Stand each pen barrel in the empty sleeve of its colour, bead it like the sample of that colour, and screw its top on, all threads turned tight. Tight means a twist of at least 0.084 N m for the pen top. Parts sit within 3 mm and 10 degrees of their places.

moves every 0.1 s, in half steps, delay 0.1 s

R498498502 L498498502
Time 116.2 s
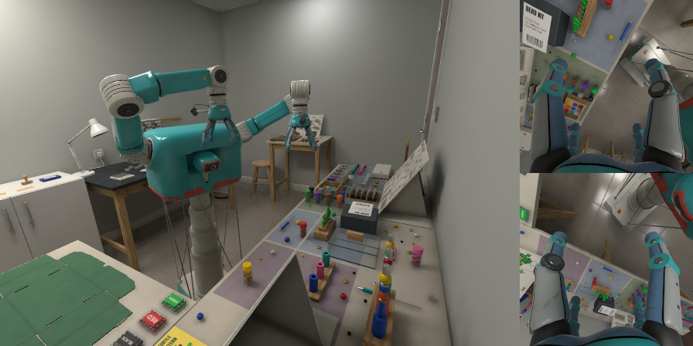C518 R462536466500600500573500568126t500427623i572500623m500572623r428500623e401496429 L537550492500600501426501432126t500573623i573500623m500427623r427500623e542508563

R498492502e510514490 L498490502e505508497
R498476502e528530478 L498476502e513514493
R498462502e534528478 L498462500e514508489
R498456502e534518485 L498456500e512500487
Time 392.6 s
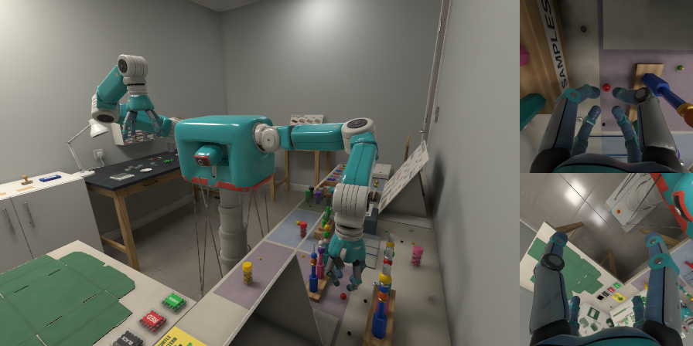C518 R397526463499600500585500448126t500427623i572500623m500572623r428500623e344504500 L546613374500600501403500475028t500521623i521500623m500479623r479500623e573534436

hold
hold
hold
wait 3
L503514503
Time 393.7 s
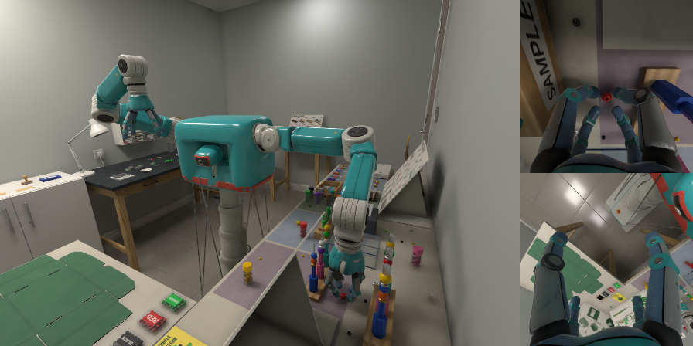C518 R397526463499600500585500448126t500427623i572500623m500572623r428500623e344504500 L547621374500600500403500475028t500521623i521500623m500479623r479500623e573539435

L500510500
L500504502
hold
hold
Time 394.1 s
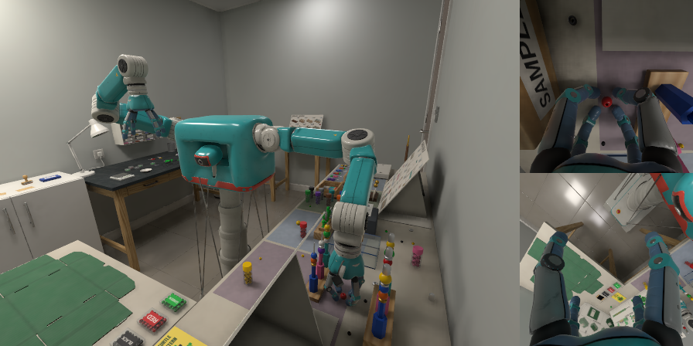C518 R397526463500600500585500448126t500427623i572500623m500572623r428500623e344504500 L547623374500600500403500475028t500521623i521500623m500480623r479500623e573541435

Lt500495500i495500500m500505500r505500500
hold
Lt500495500i494500500m500505500r505500500
Lt500495500i494500500m500505500r505500500
Lt500495500i494500500m500505500r505500500
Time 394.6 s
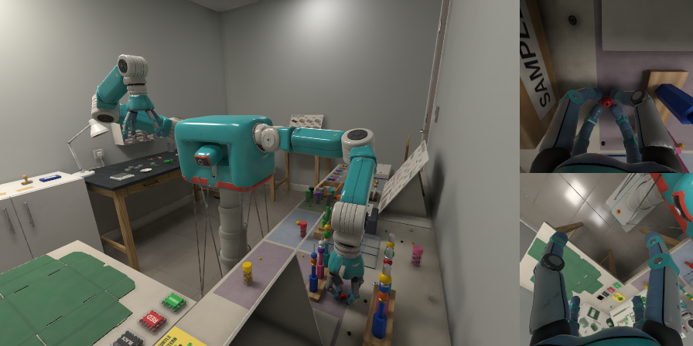C518 R397526463499600500585500448126t500427623i572500623m500572623r428500623e344504500 L547623374500600500403500475020t500516623i517500623m500483623r483500623e573541435

Lt500495500i494500500m500505500r505500500
Lt500499500i494500500m500501500r506500500
Lt500497499i495500498m500505498r504500498
Lt500494496i490500494m500510495r509500495
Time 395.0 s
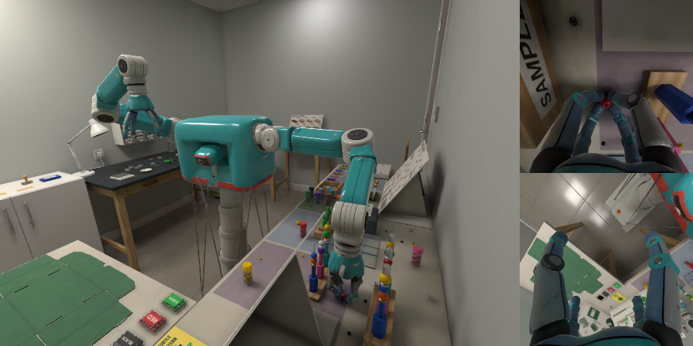C518 R397526463500600500585500448126t500427623i572500623m500572623r428500623e344504500 L547623374500600500403500475013t500512624i513500624m500486624r487500624e573541435

Lt500492496i488500493m500512494r511500494
Lt500493496i489500494m500511494r510500494
Lm500510495
hold
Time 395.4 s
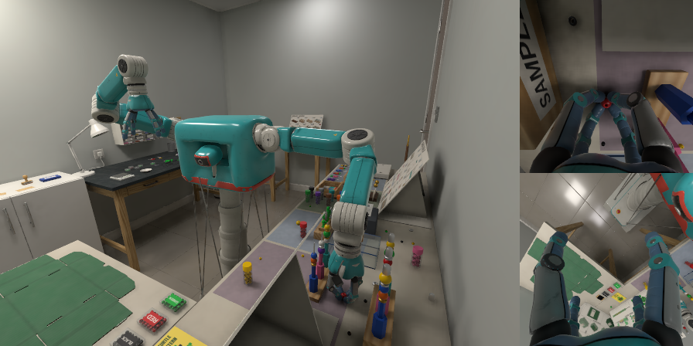C518 R397526463500600500585500448126t500427623i572500623m500572623r428500623e344504500 L546623374500600500403500475011t500511623i512500623m500487623r488500623e573541435

hold
L502492502
L502480502
L500464502
L498454502500498500500
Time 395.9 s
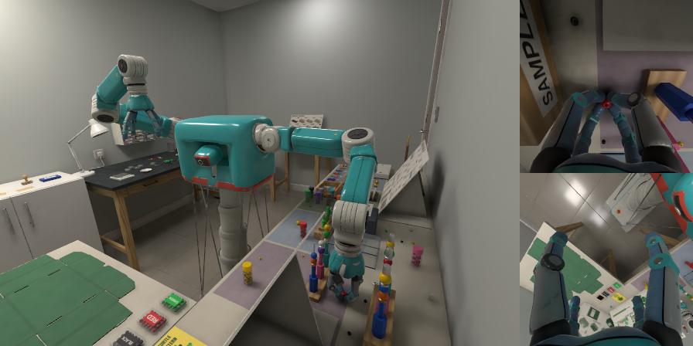C518 R397526463499600500585500448126t500427623i572500623m500572623r428500623e344504500 L547621374500600500403500475011t500511623i512500623m500487623r488500623e573540435

L500442502500484500500
L502436502500468502500
L500436502500452502500
L498440502502442500500
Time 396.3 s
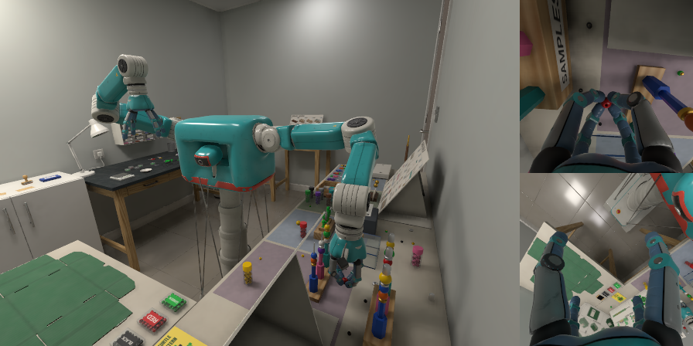C518 R397526463499600500585500448126t500427623i572500623m500572623r428500623e344504500 L547610374500600500407500463011t500511623i512500623m500487623r488500623e573531437

L499442504502440500500
L496442509500438500500
L492444518500438500500
L487446523500438502500
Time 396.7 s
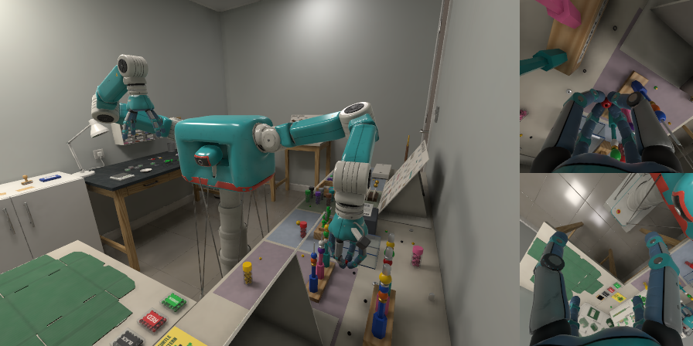C518 R397526463499600500585500448126t500427623i572500623m500572623r428500623e344504500 L546597375500600500433500426011t500511623i512500623m500487623r488500623e572520438

L483450526500438502500
L482452528500438500500
L480454533502438500500
L479456535502438502500
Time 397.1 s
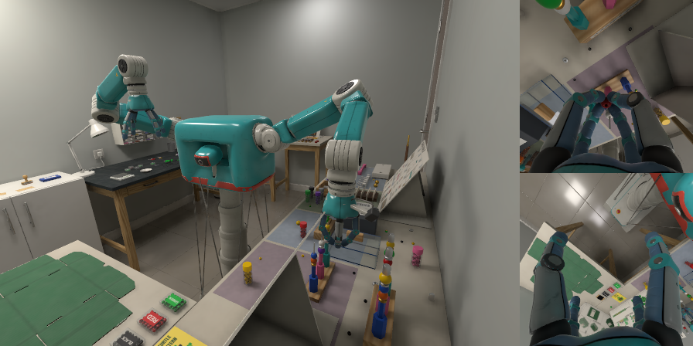C518 R397526463499600500585500448126t500427623i572500623m500572623r428500623e344504500 L543588380500600500469500405011t500511623i512500623m500487623r488500623e567504442

L481462535500442502500
L480470533500448500500
L483488526500466500500
L488506521500486500500
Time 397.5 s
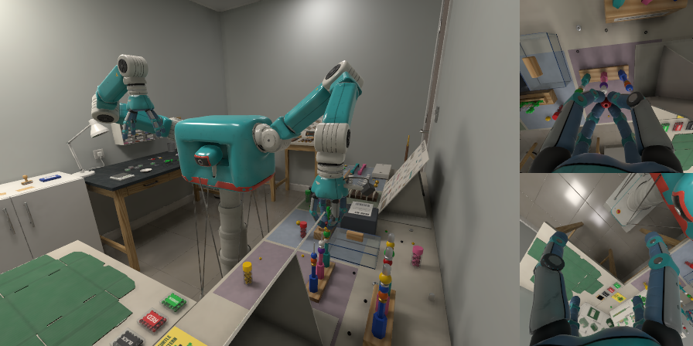C518 R397526463499600500585500448126t500427623i572500623m500572623r428500623e344504500 L538578388500600500519500402011t500511623i512500623m500487623r488500623e561492448

L494508511
hold
hold
hold
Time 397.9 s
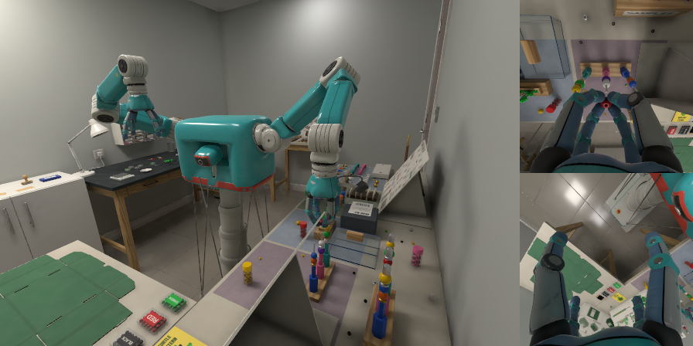C518 R397526463499600500585500448126t500427623i572500623m500572623r428500623e344504500 L536580390500600500525500403011t500511623i512500623m500487623r488500623e560490449

hold
Lr509500496
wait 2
L502512500
L502524500
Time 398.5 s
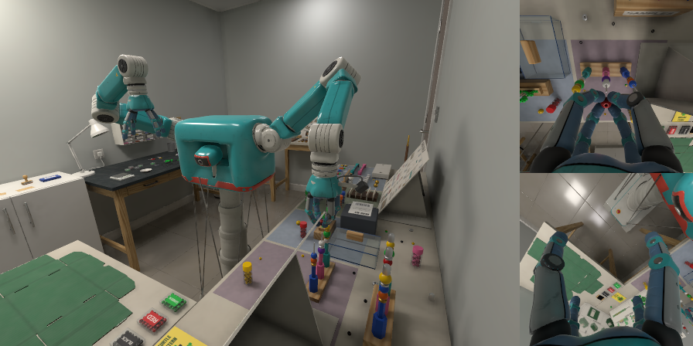C518 R397526463499600500585500448126t500427623i572500623m500572623r428500623e344504500 L536580390500600500525500403011t500511623i512500623m500487623r487500623e560490449

L502524500
L502518500
L500516502
L499520504
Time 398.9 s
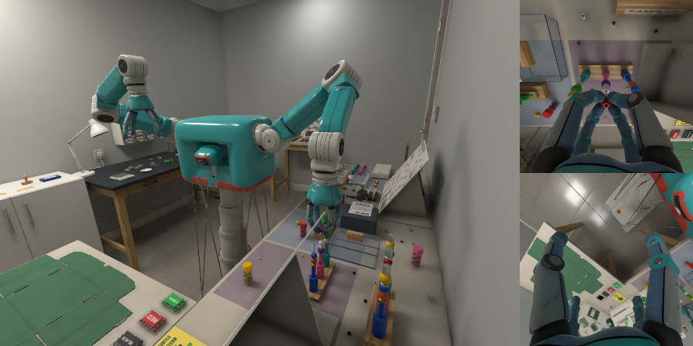C518 R397526463499600500585500448126t500427623i572500623m500572623r428500623e344504500 L536584390500600500525500403011t500511623i512500623m500487623r487500623e561493446

L499524504
L500524502
L500514502
hold
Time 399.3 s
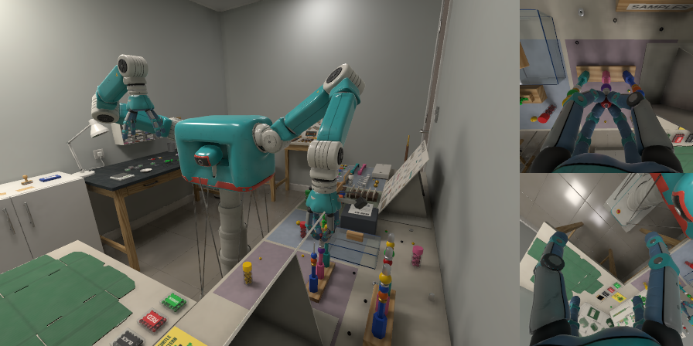C518 R397526463499600500585500447126t500427623i572500623m500572623r428500623e344504500 L536590390500600500525500403011t500511623i512500623m500487623r487500623e562496444

L500498502
hold
Lt500495497i492501496m500508496r507501496
Lt500498499i497500499m500503499r502500499
Lt500501500i501500500m500499500r499500500
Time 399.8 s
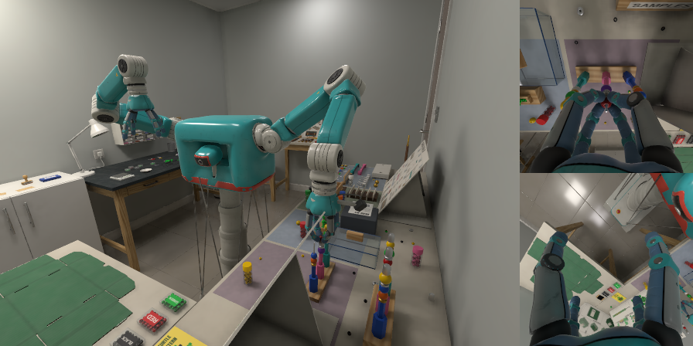C518 R397526463499600500585500448126t500427623i572500623m500572623r428500623e344504500 L536591390500600500525500403011t500512623i512500623m500487623r487500623e562496444

Lt500502500i502500500m500498500r498500500
Lt500503500i503500500m500497500r497500500
Lt500504500i504500500m500496500r496500500
Lt500506500i507500500m500494500r494500500
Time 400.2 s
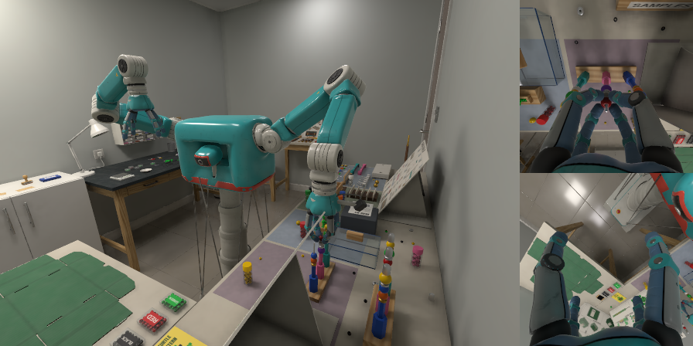C518 R397526463499600500585500448126t500427623i572500623m500572623r428500623e344504500 L536591390500600500525500403016t500514623i514500624m500485623r485500623e562496444

Lt500505500
Lm500497500
hold
Lt500501500
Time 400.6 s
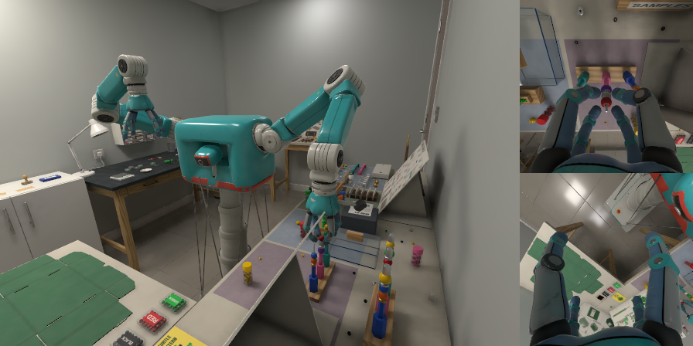C518 R397526463499600500585500448126t500427623i572500623m500572623r428500623e344504500 L536591390500600500525500403027t500520623i521500624m500479623r479500623e562496444

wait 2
L500466502t500499500i499500500m500501500r501500500
L505434505500498500500
L528432518500492500500
L557448535500484500500
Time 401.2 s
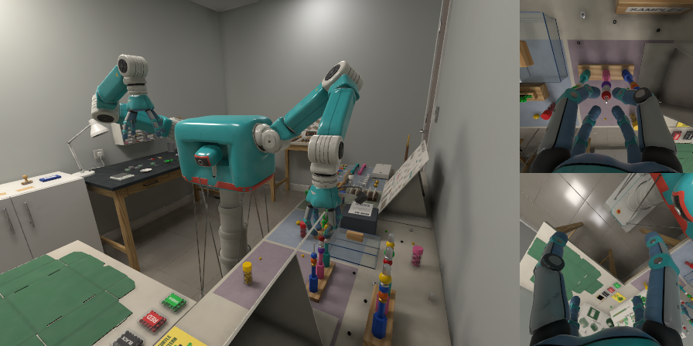C518 R397526463499600500585500448126t500427623i572500623m500572623r428500623e344504500 L536584391500600500525500403027t500520623i521500624m500480623r480500623e561492447

L579468546500476498500e503466563
L591486552502472498500e515484562
L594506556502472498500e517494552
L594518556502472498500
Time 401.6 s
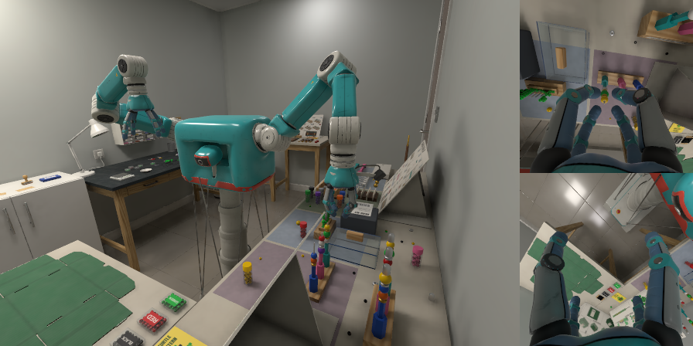C518 R397526463500600500585500447126t500427623i572500623m500572623r428500623e344504500 L549577399501600499539499408026t500520623i520500624m500480623r480500623e561484461

L593526554502472498500
L591530554501472496500
L591534554501472496500
L591536552502472498500
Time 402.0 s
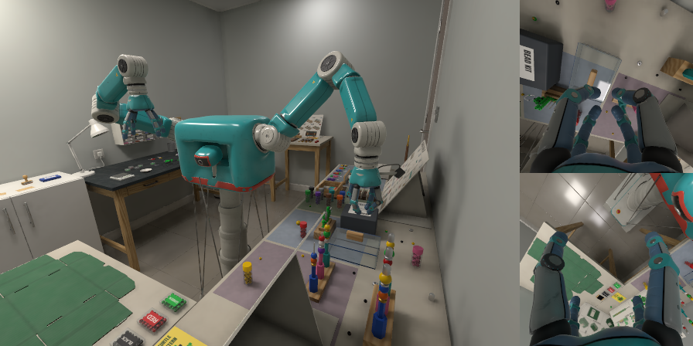C518 R397526463500600500585500448126t500427623i572500623m500572623r428500623e344504500 L572582412503600501560499420026t500520623i520500624m500480623r480500623e562483467

L588538551502472498500
L589538553503472497500
L589538553503470497500
L588538551502470498500
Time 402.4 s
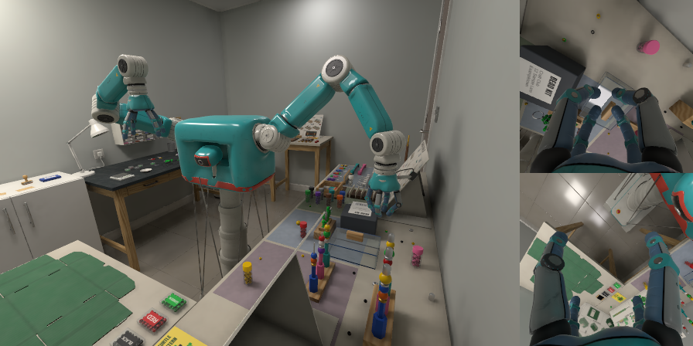C518 R397526463500600500585500448126t500427623i572500623m500572623r428500623e344504500 L592591424504600503576499435026t500520623i520500624m500480623r480500623e566486467

L588538551502472498500
L589540553501472496500
L589540553501472496500
L587538551502472498500
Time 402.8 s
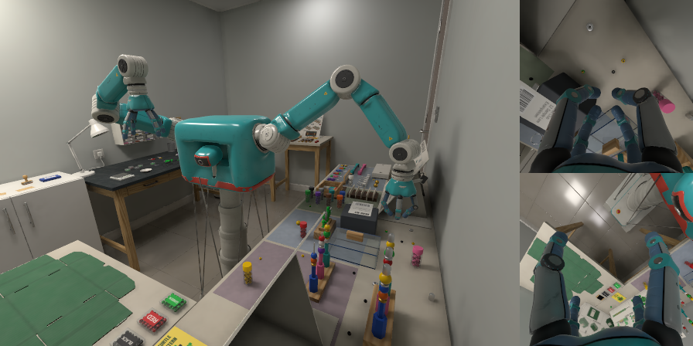C518 R397526463500600500585500448126t500427623i572500623m500572623r428500623e344504500 L612600436504600505589498454026t500520623i520500624m500480623r480500623e572494465

L582542548502474500500
L570546542502478500500e526564476
L547542527502488498500e513554465
L524534515e496540444
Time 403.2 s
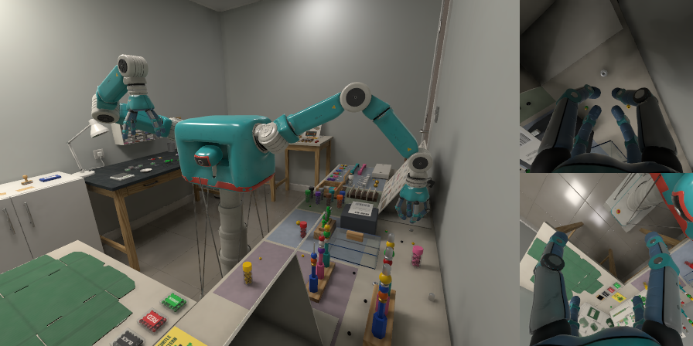C518 R397526463500600500585500448126t500427623i572500623m500572623r428500623e344504500 L629610446503600507596499472026t500520623i520500624m500480623r480500623e578507461

L512520510e492526455
hold
hold
hold
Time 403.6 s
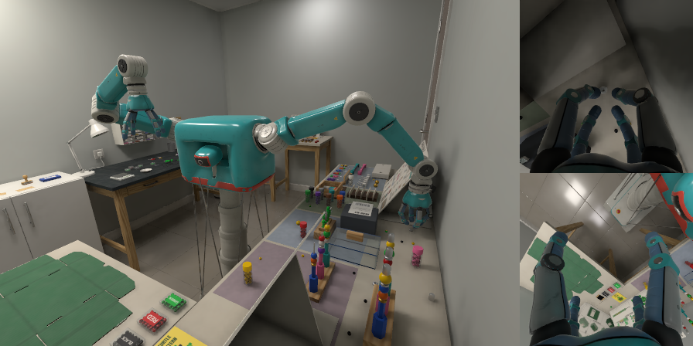C518 R397526463499600500585500448126t500427623i572500623m500572623r428500623e344504500 L633615448504600508596498473026t500520623i520500624m500480623r480500623e578513453

hold
hold
hold
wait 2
L498500500
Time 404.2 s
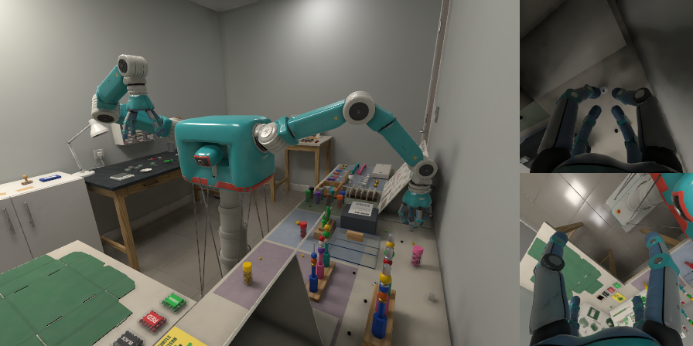C518 R397526463499600500585500447126t500427623i572500623m500572623r428500623e344504500 L632615448505600507596498473026t500520623i520500624m500480623r480500623e578513453

hold
hold
L502510508
L501522512
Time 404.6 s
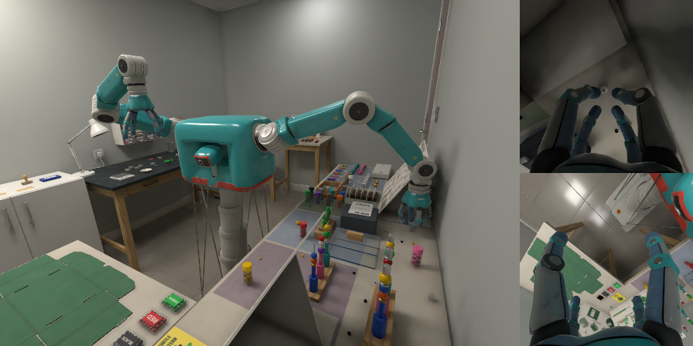C518 R397526463499600500585500448126t500427623i572500623m500572623r428500623e344504500 L632616449504600507596498473026t500520623i520500624m500480623r480500623e578513453

L500524508
L501522506
L500516502
L500512502
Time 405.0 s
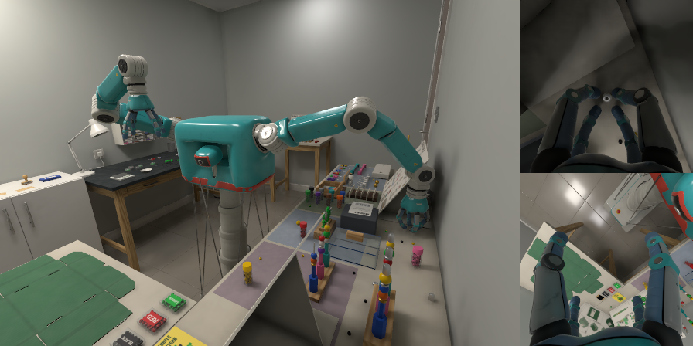C518 R397526463499600500585500448126t500427623i572500623m500572623r428500623e344504500 L632621450504600507596498473026t500520623i520500624m500480623r480500623e577518448

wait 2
L500502500
hold
Lt500496500i495500500m500504500r503500501
Lt500495500i494500500m500505500r504500501
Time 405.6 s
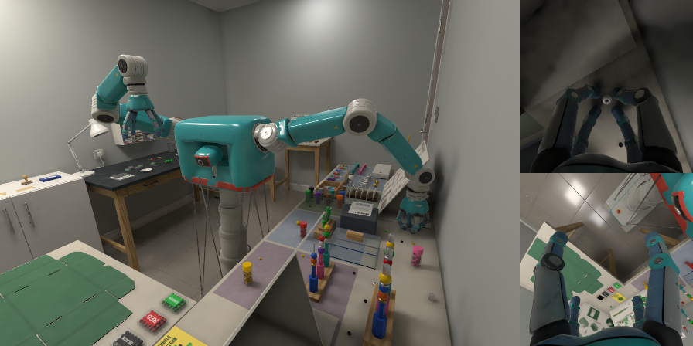C518 R397526463500600500585500448126t500427623i572500623m500572623r428500623e344504500 L632622450505600507596498473026t500520623i520500624m500480623r481500623e577520446

Lt500495500i494500499m500505500r504500500
Lt500496500i496500499m500505500r505500500
Lt500498500i496500499m500503499r503500499
Lt500499499i496500499m500503499r503500499
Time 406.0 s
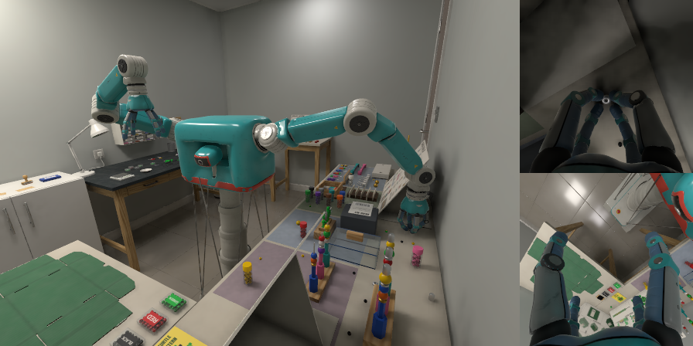C518 R397526463500600500585500448126t500427623i572500623m500572623r428500623e344504500 L632622450505600507596497473015t500514623i514500623m500485623r485500623e577520447

Lt500499499m500503499
Lt500499500i499500500m500501500r500500501
Lt500499500i499500500m500501500r501500500
hold
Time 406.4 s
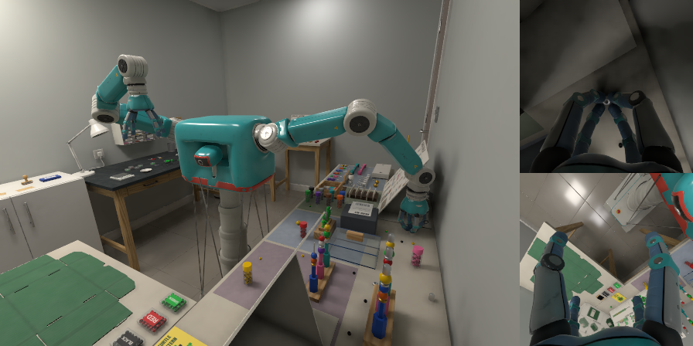C518 R397526463499600500585500447126t500427623i572500623m500572623r428500623e344504500 L632622450505600507596498473011t500513622i511500622m500488622r487500622e577520446

Lt500499500
L498500500
L492500491
L484500481
L479498476
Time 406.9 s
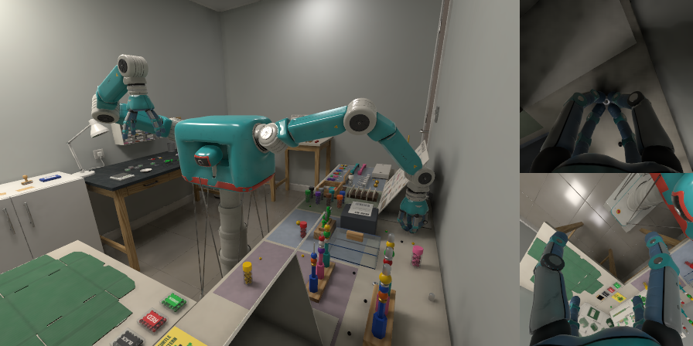C518 R397526463499600500585500448126t500427623i572500623m500572623r428500623e344504500 L631622449505600508596498473010t500512623i511500623m500489622r488500622e577519447

L479500476r499500501
L481500477e496490499
L480500476i501500500
L479500478
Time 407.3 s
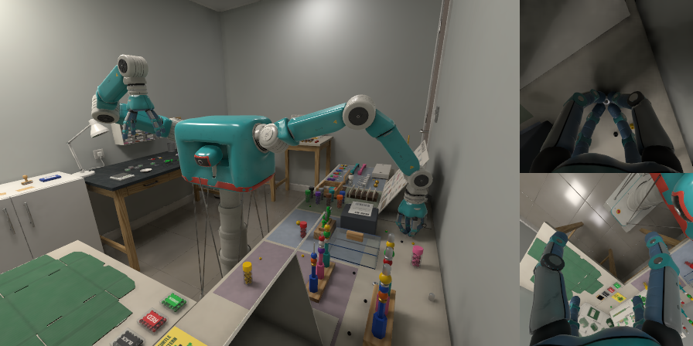C518 R397526463499600500585500447126t500427623i572500623m500572623r428500623e344505500 L627622444505600508596497473010t500512623i511500623m500488623r488500622e577516448

L479500476m500499500
L479500478i499500500r498500501
L484500481
L489500488
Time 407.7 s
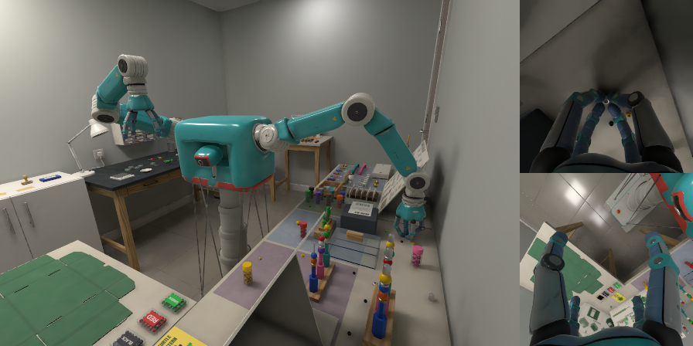C518 R397526463499600500585500447126t500427623i572500623m500572623r428500623e344504500 L623622440505600507596497473011t500512623i512500623m500488622r488500622e576514449

Lm501500500
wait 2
Lr499500500
Li501500500r501500500
Lt500502500i502500500m500498500r498500500
Lt500503500i503500500m500497500r497500500
Lt500505500i504500500m500495500r495500500
Lt500507500i506500500m500493501r492500501
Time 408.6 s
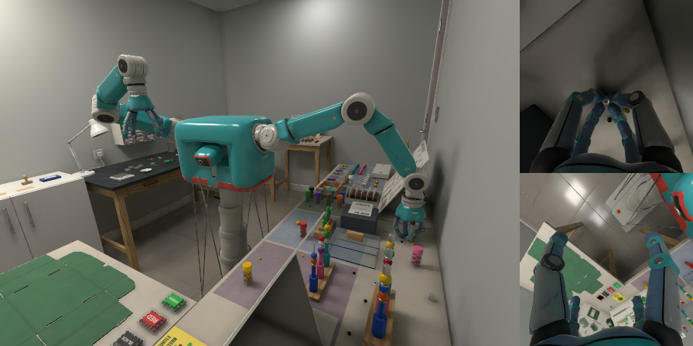C518 R397526463499600500585500448126t500427623i572500623m500572623r428500623e344505500 L622622438505600507596498473013t500513623i513500623m500487622r488500622e576513449

Lt500507500m500492501r491500501
Li504500500m500492501r492500501
Lt500501500m500493501r492500502
Lm500494501
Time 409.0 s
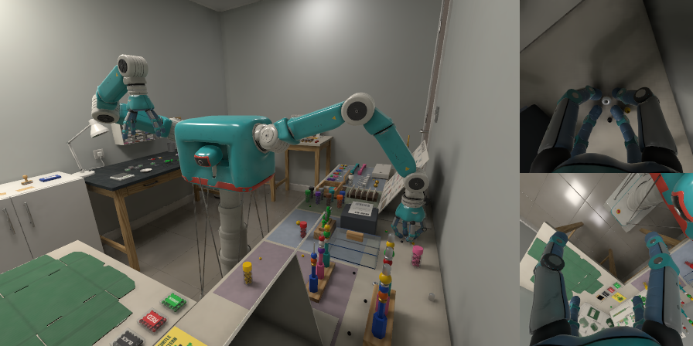C518 R397526463499600500585500447126t500427623i572500623m500572623r428500623e344505500 L622622438505600507596498473026t500521623i518500623m500481622r481500622e576513449

Lm500496502
Lr495500503
Lr495500503
L500486500
L498460502
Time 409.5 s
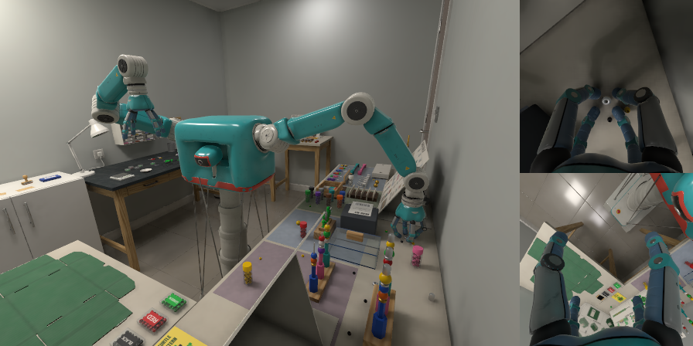C518 R397526463500600500585500448126t500427623i572500623m500572623r428500623e344504500 L622622438505600507596497473029t500520623i519500623m500477623r479500623e576513449

L493434508m500503500r501500500
L481418514m500504499r504500498
L475416518m500504499r505500498
L475420518
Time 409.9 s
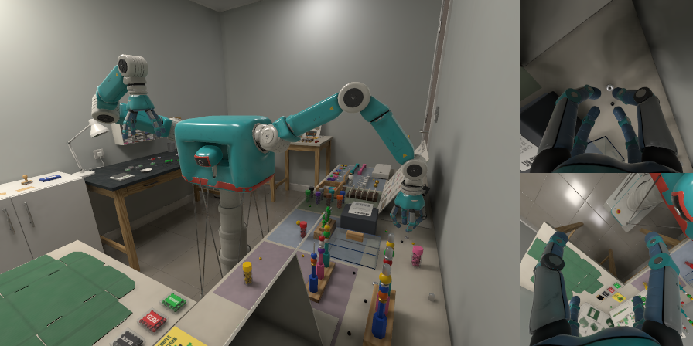C518 R397526463499600500585500447126t500427623i572500623m500572623r428500623e344504500 L620610439505600507596497473029t500520623i519500623m500478624r477500624e573502455

L479434515r502500500
L486450511
L491470506
L497488503
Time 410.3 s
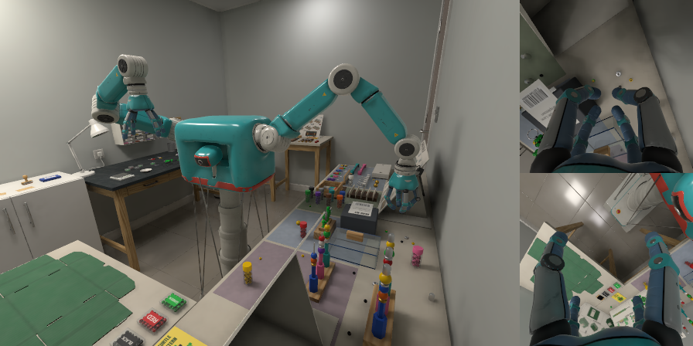C518 R397526463499600500585500447126t500427623i572500623m500572623r428500623e344504500 L615595442505600507596497473027t500520623i519500623m500480623r480500623e567490461

hold
hold
hold
Lt500500501i501500501r499500500
Lt500507503i511500503m500493502r489500503
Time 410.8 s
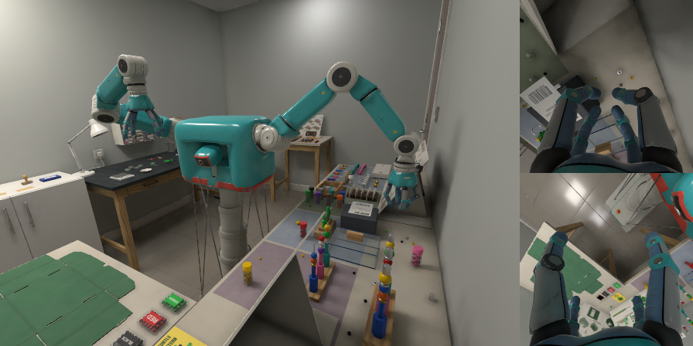C518 R397526463499600500585500448126t500427623i572500623m500572623r428500623e344505500 L614594443505600507596498473027t500520623i519500623m500480623r480500623e567489462

Lt500524506i534500505m500476505r463500504
Lt500539503i554500498m500459503r443500496
Lt500540498i559500487m500456498r444500488
Lt500529495m500469495r462500486
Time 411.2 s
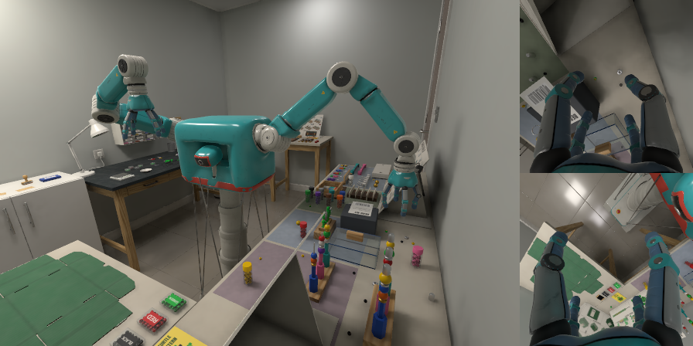C518 R397526463499600500585500448126t500427623i572500623m500572623r428500623e344505500 L614594443505600507596498473087t500551629i560500627m500451629r438500626e567489462

Lt500515495i521500488r481500490
Li509500493r490500493
Lt500502499r494500495
Lt500496500i508500494m500503499r493500494
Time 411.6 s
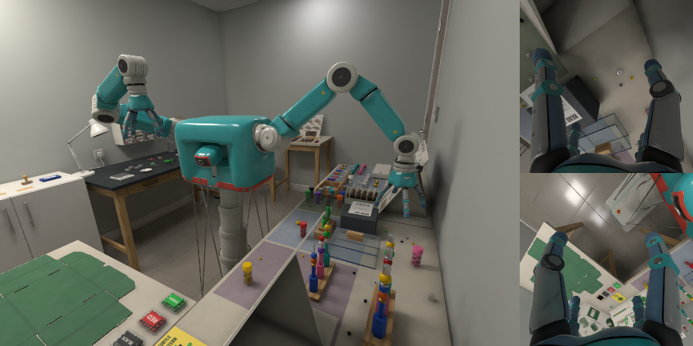C518 R397526463499600500585500448126t500427623i572500623m500572623r428500623e344505500 L614594443505600507596498473126t500572623i589500615m500428624r409500613e567489462

Lt500487500m500511499r495500496
Lm500511500
Lt500490499m500511499
Lt500494500m500511500
